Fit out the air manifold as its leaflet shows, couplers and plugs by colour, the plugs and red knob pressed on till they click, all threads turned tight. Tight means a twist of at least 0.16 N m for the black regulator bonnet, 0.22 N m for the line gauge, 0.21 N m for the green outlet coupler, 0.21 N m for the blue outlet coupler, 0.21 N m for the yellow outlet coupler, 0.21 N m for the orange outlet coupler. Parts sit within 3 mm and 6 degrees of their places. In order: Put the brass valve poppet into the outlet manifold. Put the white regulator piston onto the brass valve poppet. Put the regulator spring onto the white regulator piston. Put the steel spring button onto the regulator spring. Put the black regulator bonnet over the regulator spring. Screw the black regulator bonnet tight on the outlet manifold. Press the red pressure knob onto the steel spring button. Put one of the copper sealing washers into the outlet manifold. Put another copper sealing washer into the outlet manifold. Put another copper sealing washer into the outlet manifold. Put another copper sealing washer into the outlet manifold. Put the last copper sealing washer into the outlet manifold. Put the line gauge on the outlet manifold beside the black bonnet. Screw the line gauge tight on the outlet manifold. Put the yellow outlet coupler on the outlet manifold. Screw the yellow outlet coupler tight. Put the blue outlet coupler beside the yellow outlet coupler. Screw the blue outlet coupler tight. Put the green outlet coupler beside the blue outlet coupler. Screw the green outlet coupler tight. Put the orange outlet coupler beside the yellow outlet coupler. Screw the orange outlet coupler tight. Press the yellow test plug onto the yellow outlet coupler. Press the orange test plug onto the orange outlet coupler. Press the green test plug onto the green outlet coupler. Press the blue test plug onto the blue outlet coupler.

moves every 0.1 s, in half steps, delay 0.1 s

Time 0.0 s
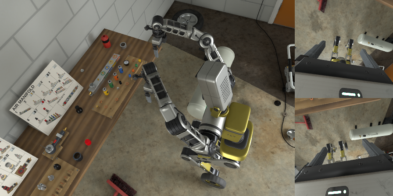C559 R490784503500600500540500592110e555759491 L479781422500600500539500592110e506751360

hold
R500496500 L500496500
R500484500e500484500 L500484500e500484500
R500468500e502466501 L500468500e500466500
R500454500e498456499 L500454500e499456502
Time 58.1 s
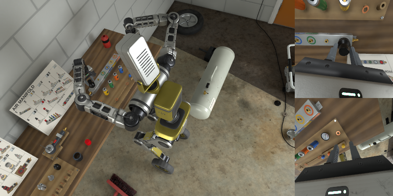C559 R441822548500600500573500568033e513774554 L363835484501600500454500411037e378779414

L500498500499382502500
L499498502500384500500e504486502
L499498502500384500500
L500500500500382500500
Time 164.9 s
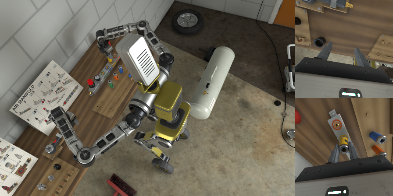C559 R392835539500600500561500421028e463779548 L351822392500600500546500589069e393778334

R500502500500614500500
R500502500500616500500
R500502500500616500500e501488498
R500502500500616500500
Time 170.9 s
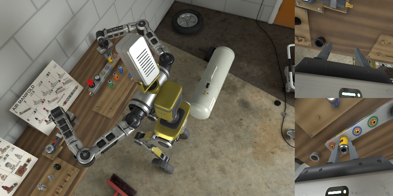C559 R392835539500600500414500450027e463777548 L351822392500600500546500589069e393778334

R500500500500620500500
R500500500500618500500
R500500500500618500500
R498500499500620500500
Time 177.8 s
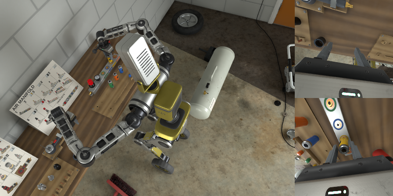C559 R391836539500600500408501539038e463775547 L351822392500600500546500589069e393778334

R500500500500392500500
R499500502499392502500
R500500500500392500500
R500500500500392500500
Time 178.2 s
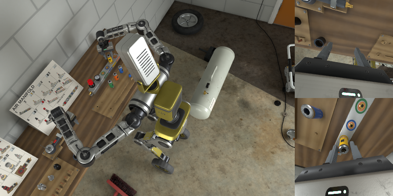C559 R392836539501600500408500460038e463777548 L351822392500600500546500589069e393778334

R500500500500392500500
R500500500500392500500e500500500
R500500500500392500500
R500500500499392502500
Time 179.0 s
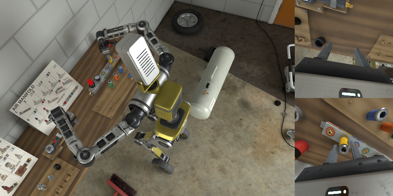C559 R391836539500600500545500411038e463780548 L351822392500600500546500589069e393778334

R500502500500392500500e502502501
R500500500500392500500
R500498500500406500462
R500500500500486500500
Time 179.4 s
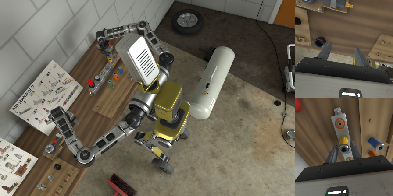C559 R391836539500600500595500468028e463781549 L351822392500600500546500589069e393778334

R500500500500572500500
R500500500500612500500e501490498
R500502500500618500500
R500502500500618500500
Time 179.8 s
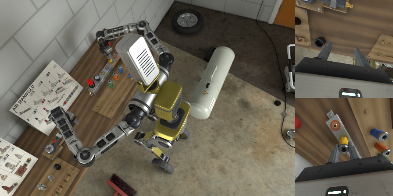C559 R391836539500600500553500415027e463780548 L351822392500600500546500589069e393778334

R500502500500618500500
R500502500500618500500
R500502500500618500500
R501502498500618500500e501488498
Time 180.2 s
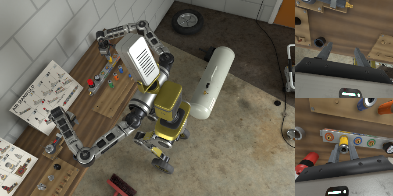C559 R391836539500600500467500405027e463779548 L351822392500600500546500589069e393778334

R501502498500618500500
R501502498500618500500
R501502498500618500500
R501502498500618500500
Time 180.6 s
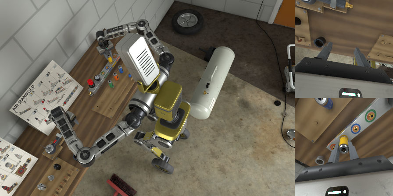C559 R391836539500600500406500466027e463777548 L351822392500600500546500589069e393778334

R501502498500618500500
R499502497500620500500
R499502497500612500500e497488496
R499502497500570500500
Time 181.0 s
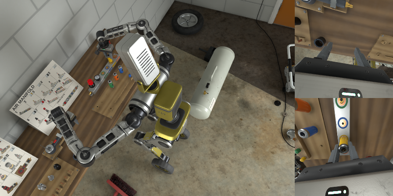C559 R392836539500600500412500548028e463775548 L351822392500600500546500589069e393778334

R498500499500530500500
R500500500
hold
R500500500500504500510
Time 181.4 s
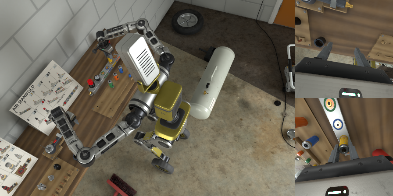C559 R391836539500600500418500558028e463775547 L351822392500600500546500589069e393778334

hold
hold
hold
hold
hold
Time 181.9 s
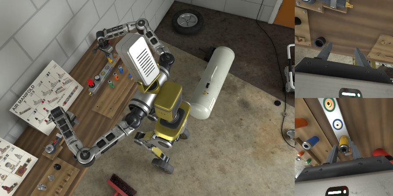C559 R391836539500600500419500559038e463775547 L351822392500600500546500589069e393778334

R500490500500470500500
R500478500500440500500
R500468500500420500500
R501466498500408500504
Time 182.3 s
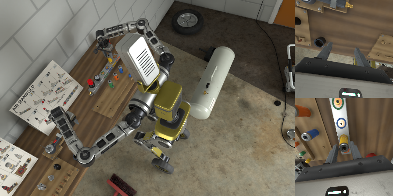C559 R392832539500600500403500525038e463774547 L351822392500600500546500589069e393778334

R507472492500402500500
R516480483500402500500
R530490471500402500500
R541496458500400500500e527496513
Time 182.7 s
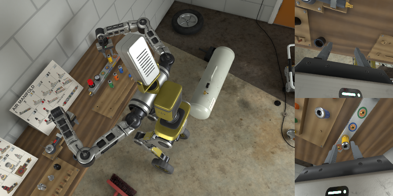C559 R395827535500600500412500453042e466774549 L351822392500600500546500589069e393778334

R546504452500402500500e529500513
R545508450500402500500e527504513
R545512450498402499500e526506512
R544514453498402499500
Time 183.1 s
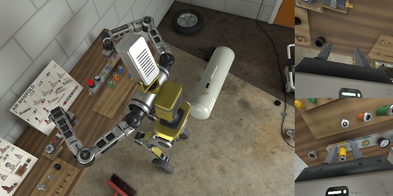C559 R405829525500600500467500405042e472774551 L351822392500600500546500589069e393778334

R540516460501402498500
R531518469501406498500
R520516479498422499500
R511516488498444499500
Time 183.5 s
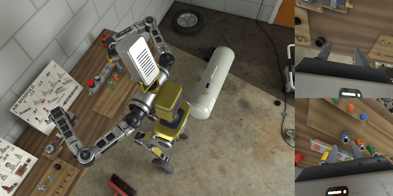C559 R412832518500600500534500406042e475777553 L351822392500600500546500589069e393778334

R503508495500470500500
hold
R500500500
hold
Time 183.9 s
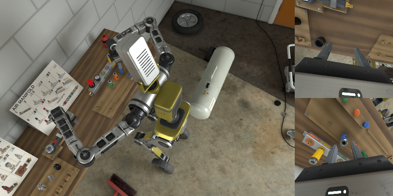C559 R412833517500600500546500411042e475778553 L351822392500600500546500589069e393778334

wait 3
R500520500
R500540500
R500548500
R501542503e499512502
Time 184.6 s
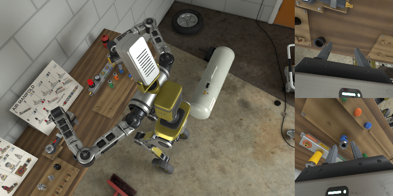C559 R412840517500600500546500411042e474781553 L351822392500600500546500589069e393778334

R502524501e500502500
hold
hold
hold
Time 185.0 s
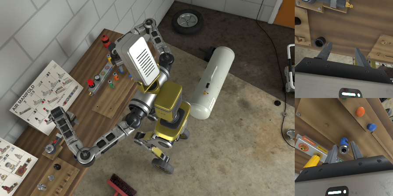C559 R412843517500600500546500411042e474781554 L351822392500600500546500589069e393778334

R500500500500500500460
R498500499500500500460
R500500500500500500472
hold
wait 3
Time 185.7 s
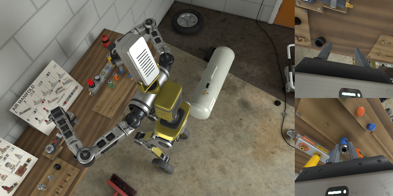C559 R412843517500600500546500411027e474781554 L351822392500600500546500589069e393778334

R499490502500468500500
R497478501500432500500
R490464501500408500500
R481456506500394500500
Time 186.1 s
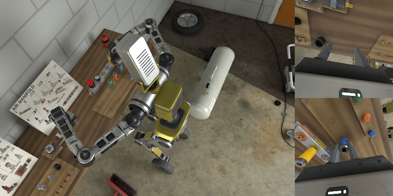C559 R412839517500600500579500439027e474781553 L351822392500600500546500589069e393778334

R467456511500388500500e476486489
R450462516500388500500e467486485
R442472519500388500500e462490482
R439480520500386500500
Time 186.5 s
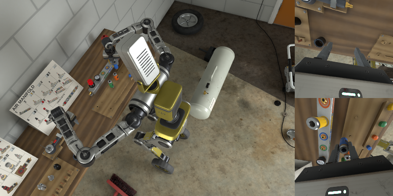C559 R402831521500600500598500518027e468778550 L351822392500600500546500589069e393778334

R438486521500386500500
R438494521500386500500
R445498518501386503500
R457504513501390503500
